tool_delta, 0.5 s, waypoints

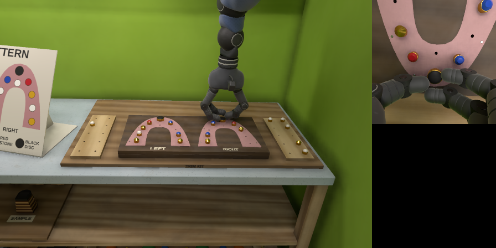R 136 439 878, 0 100 0, -100 0 -3, 4, tips 0 -18 159, 15 19 161, -15 -3 154. Base. Camera 484, 2 47 88, 100 -4 0

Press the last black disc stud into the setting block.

R500501499500500500505t500497500i500503500m500503500 B500500500
